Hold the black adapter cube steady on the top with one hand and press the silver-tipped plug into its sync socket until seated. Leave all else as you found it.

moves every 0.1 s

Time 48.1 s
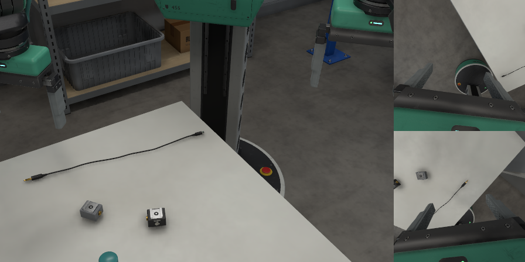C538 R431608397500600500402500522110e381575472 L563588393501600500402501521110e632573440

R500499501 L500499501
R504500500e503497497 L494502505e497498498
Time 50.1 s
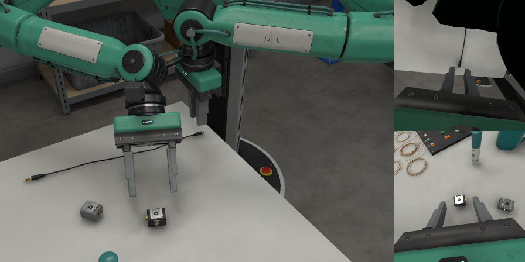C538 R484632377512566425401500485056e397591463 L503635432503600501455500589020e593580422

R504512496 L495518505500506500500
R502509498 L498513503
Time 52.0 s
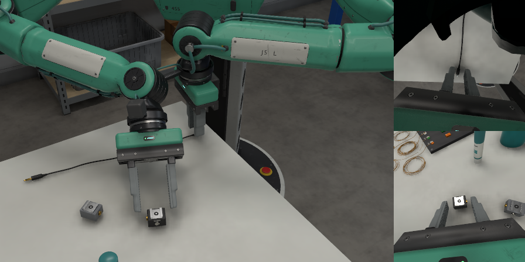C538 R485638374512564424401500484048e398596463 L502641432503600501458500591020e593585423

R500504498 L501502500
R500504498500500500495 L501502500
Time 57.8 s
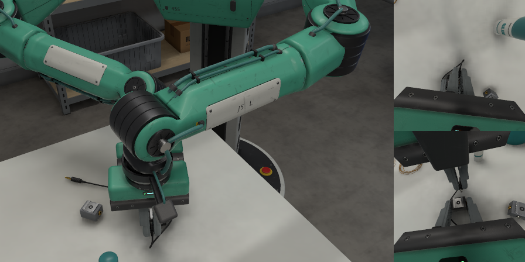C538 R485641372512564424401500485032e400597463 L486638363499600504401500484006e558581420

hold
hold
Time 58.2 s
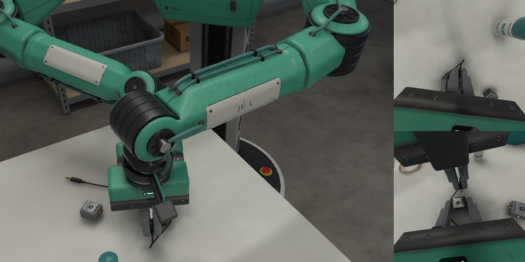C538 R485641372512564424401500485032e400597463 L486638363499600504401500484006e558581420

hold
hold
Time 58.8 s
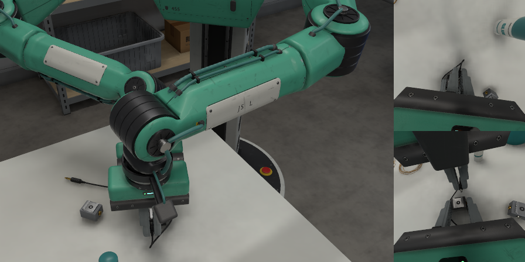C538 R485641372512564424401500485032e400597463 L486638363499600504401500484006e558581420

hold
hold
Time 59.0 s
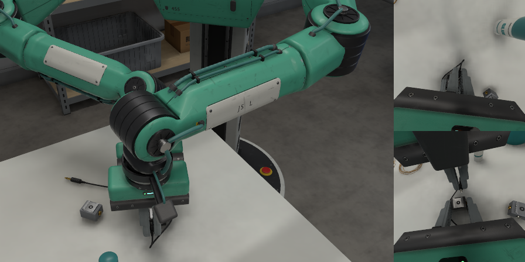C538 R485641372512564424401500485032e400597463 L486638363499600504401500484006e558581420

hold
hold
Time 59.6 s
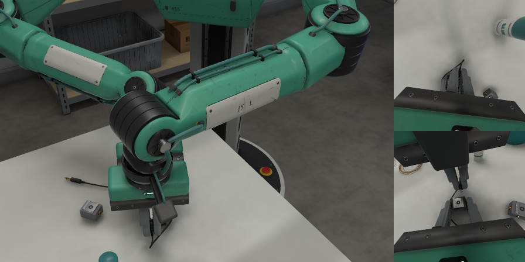C538 R485641372512564424401500485032e400597463 L486638363499600504401500484006e558581420

hold
hold
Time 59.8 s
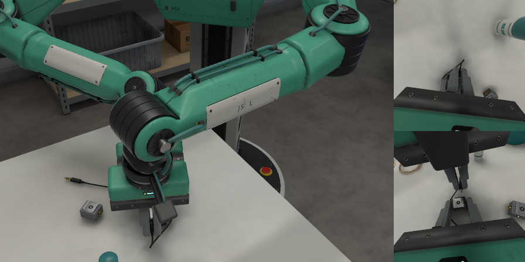C538 R485641372512564424401500485032e400597463 L486638363499600504401500484006e558581420

hold
hold
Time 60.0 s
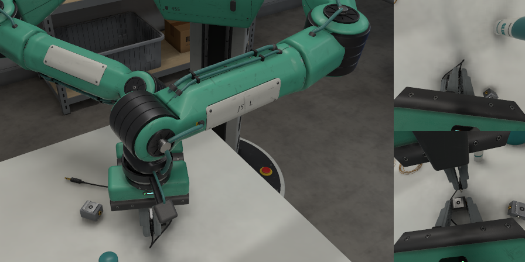C538 R485641372512564424401500485032e400597463 L486638363499600504401500484006e558581420

L501500501
L503502501
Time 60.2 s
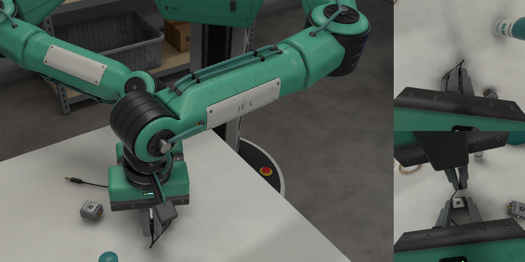C538 R485641372512564424401500485032e400597463 L486638363499600504401500484006e559581420

L504504501
L504504502
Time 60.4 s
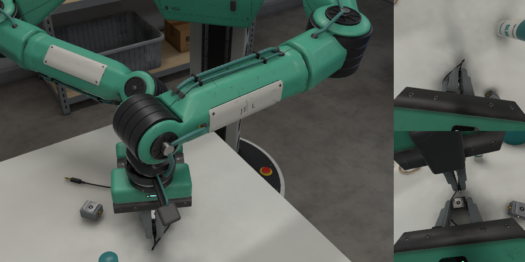C538 R485641372512564424401500485032e400597463 L487639363499600504401500484006e559581420

L503504502
L503503502
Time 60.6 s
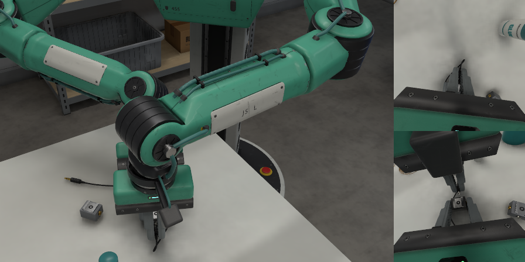C538 R485641372512564424401500485032e400597463 L488640363499600504401500484006e560582420

L503503502
L502502502
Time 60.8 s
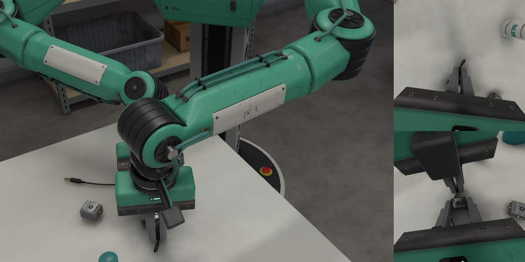C538 R485641372512564424401500485032e400597463 L488641363499600504401500484006e561582420

L501501503
L500500504
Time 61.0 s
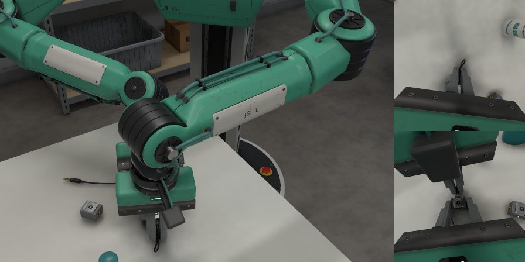C538 R485641372512564424401500485032e400597463 L488641364499600504401500484006e561583420

L500499505
R501501499 L500499505
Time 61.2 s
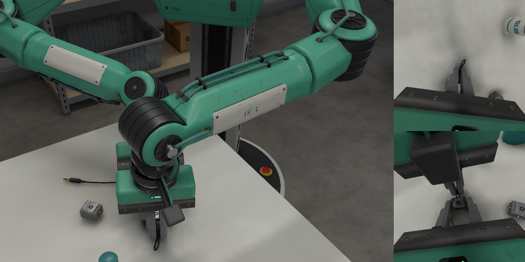C538 R485641372512564424401500485032e400597463 L488641365499600503401500484006e562583420

L500500505
R501501498 L500500505
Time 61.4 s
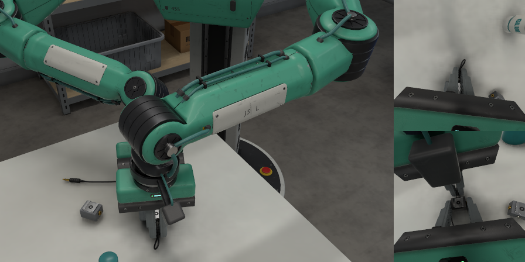C538 R485641372512564424401500485032e400597463 L488641365499600503401500484006e562583420

R501501497 L500500505
L499500506
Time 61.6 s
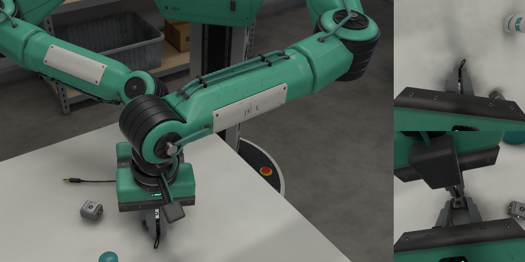C538 R485641372512565425401500485032e400597462 L488641365499600503401500484006e563583420

R501501496 L499500507
hold
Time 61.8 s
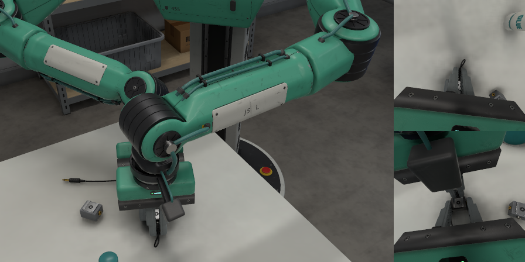C538 R485641372512565425401500485032e400597462 L488641366499600502401500484006e563583420

hold
R500501498 L499500503
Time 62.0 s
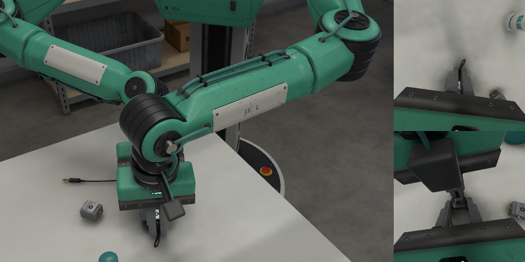C538 R485641372512565425401500485032e400597462 L488641366499600503401500484006e563583420

R500501500 L500500502
hold
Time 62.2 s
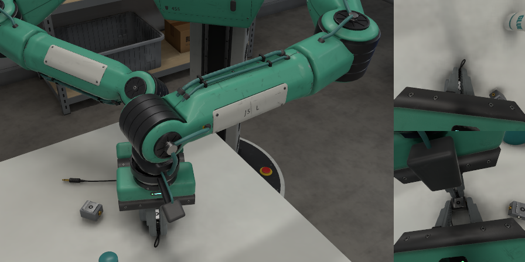C538 R485641372512564424401500485032e400597462 L488641366499600503401500484006e563583420

hold
R500499501
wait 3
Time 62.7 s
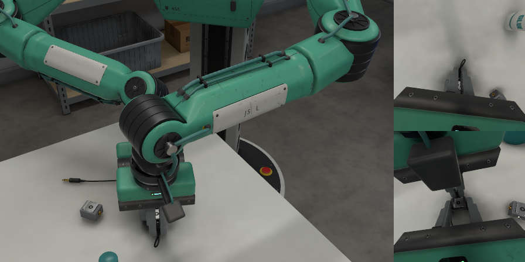C538 R485641372512564425401500485032e400597462 L488641366499600504401500484006e563583420

R500499501500500500518 L500500502500500500514
hold
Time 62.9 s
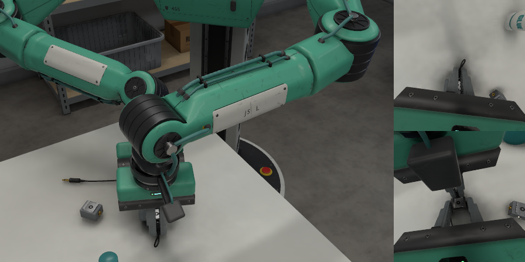C538 R485641372512565425401500485044e400597462 L488641366499600504401500484006e563583420

hold
hold
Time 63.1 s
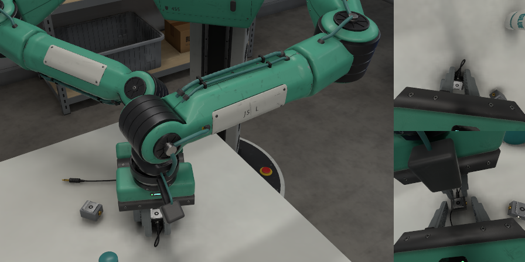C538 R485641372512565425401500485050e400597463 L488642366499600504401500484020e563583420

L501497501
R500495505 L501492500
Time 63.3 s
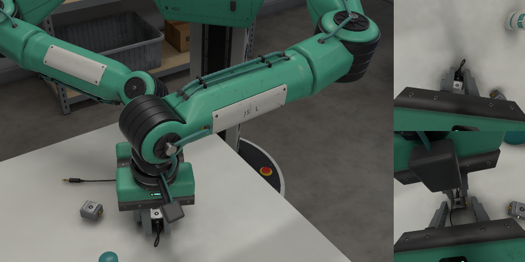C538 R485641372512565425401500485050e400597463 L488642366499600504401500484020e563583420

R498491509 L501485499
R496484514 L502477499
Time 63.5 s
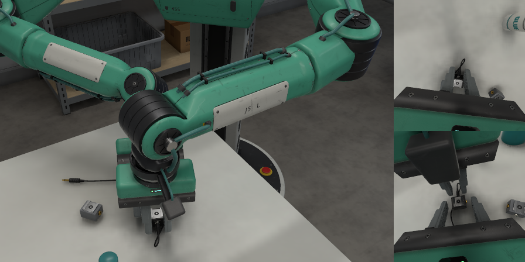C538 R485640373512565425401500485050e399596463 L488640366499600504401500484020e563582420

R494478517 L504472499
R492475518 L508468498
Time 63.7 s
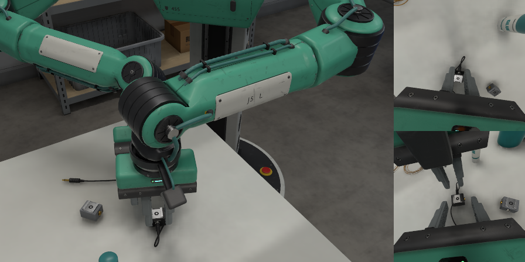C538 R483635377512564424401500485050e396594464 L489633365499600504401500484020e564579420

R491474517 L510468498
R491475513 L511472498
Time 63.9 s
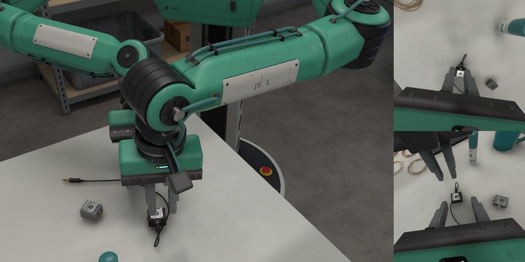C538 R481629381512564424401500485050e392591466 L491626365499600504401500484020e565576419

R490477510e495493503 L512474498e504485499
R491481508e491491505 L511478498
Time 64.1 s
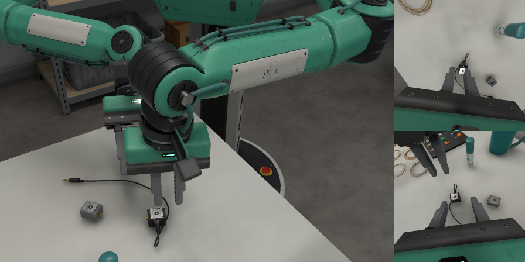C538 R479624383512564425401500485050e390589467 L493620364499600504401500484020e567572419

R492484507 L510482499
R496489504 L506490500
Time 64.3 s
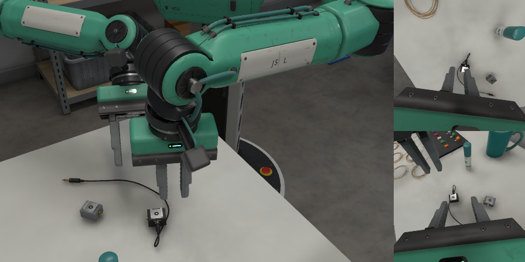C538 R477620385512564424401500485050e388586468 L496616363499600504401500484020e569570419

hold
L500499501
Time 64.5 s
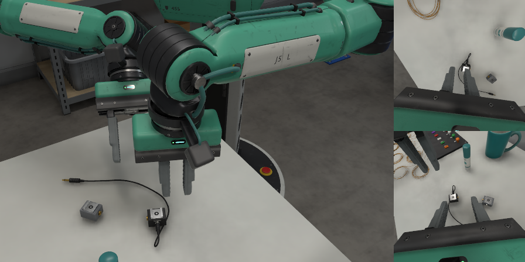C538 R476620385512565425401500485050e387585468 L496615363499600504401500484020e569570419

hold
R500499501
hold
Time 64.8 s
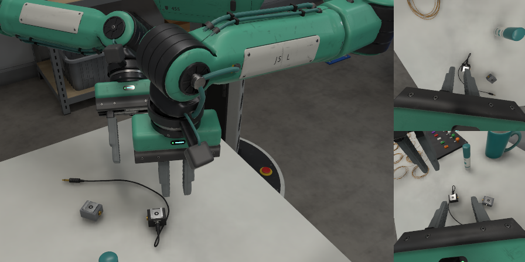C538 R476620385512565425401500485050e387585468 L496615363499600504401500484020e569570419

hold
L501499502
hold
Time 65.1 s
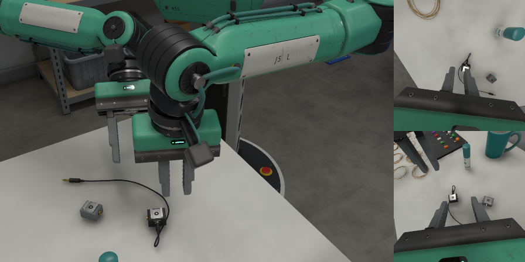C538 R476620385512565425401500485050e387585468 L496615363499600504401500484020e569570419

hold
hold
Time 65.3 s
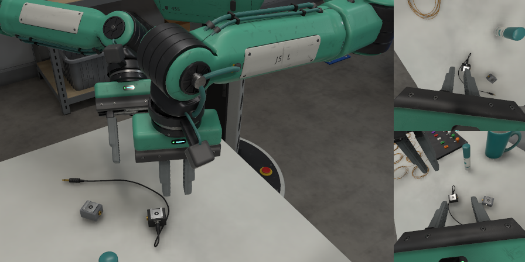C538 R476620385512565425401500485050e387585468 L496615363499600504401500484020e570570419

hold
hold
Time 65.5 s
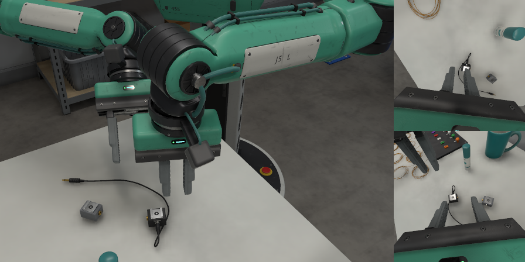C538 R476620385512565425401500485050e387585468 L496615363499600504401500484020e570570419

hold
hold
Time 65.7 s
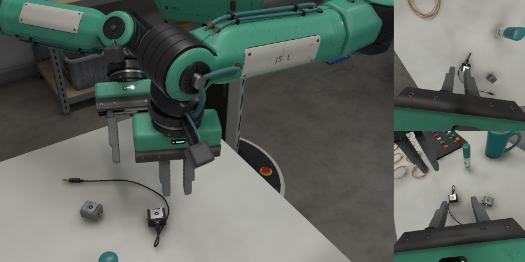C538 R476620385512565425401500485050e387585468 L496615363499600504401500484020e570570419

hold
hold
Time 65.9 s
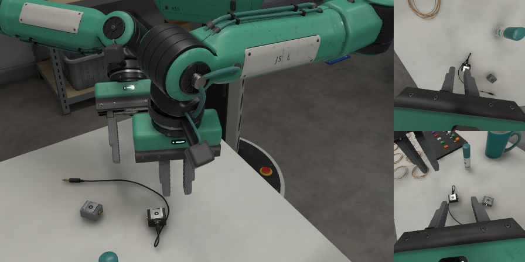C538 R476620385512565425401500485050e387585468 L496615363499600504401500484020e570570419

done
